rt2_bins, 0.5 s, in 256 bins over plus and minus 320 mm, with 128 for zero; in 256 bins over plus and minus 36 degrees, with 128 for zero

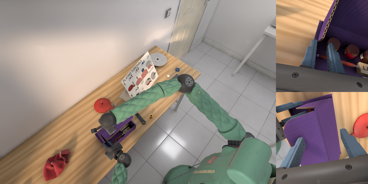R 773 297 251, 24 -1 -97, 97 -4 24, 70. L 750 345 109, 91 -1 -41, 2 -100 7, 20. Base. Camera 385 471 1249, 36 -43 -82, -73 -68 4

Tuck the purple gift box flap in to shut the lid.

0 128 128 128 128 128 128 92 106 140 138 171 152 72 208 128 128 128
